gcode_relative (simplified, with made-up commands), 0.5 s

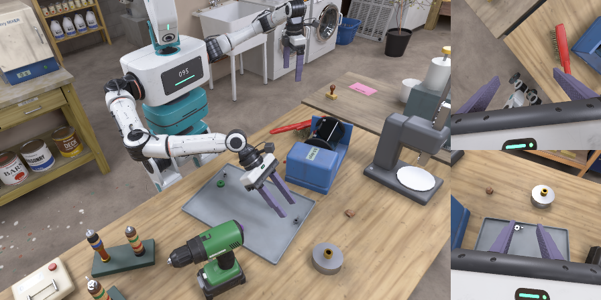R 745 -132 91, 66 9 -74, 14 -99 0, 51. L 387 398 231, 0 0 -100, 83 -56 0, 128. Base. Camera 1075 -649 832, -58 51 -64, 71 70 -9

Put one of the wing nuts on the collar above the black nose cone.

T1 G91 G1 X16.1 Y23.4 Z-34.8 A0.0 B0.3 C0.8 S50.7
